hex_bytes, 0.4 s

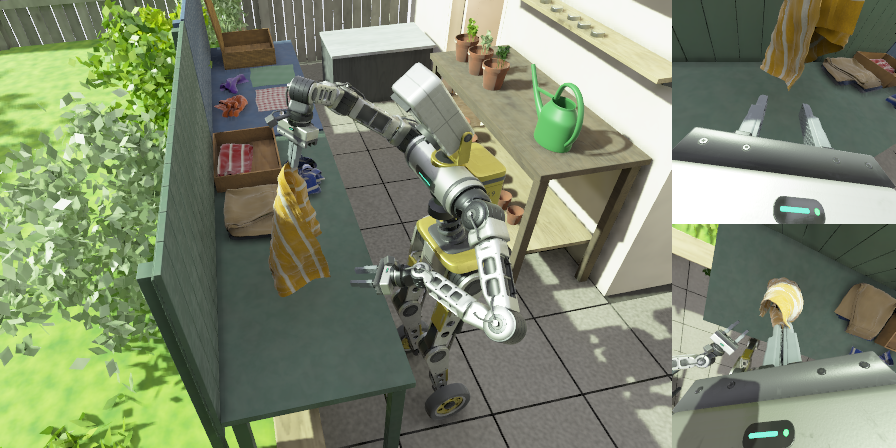R -140 757 1117, -20 97 -11, -72 -7 69, 2. L 34 1119 1009, -91 31 27, 28 0 96, 45. Base. Camera 2112, -2 66 75, 100 3 0

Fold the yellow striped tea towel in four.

7E980180D7C07B69C8FFE800800800800800800971800800800
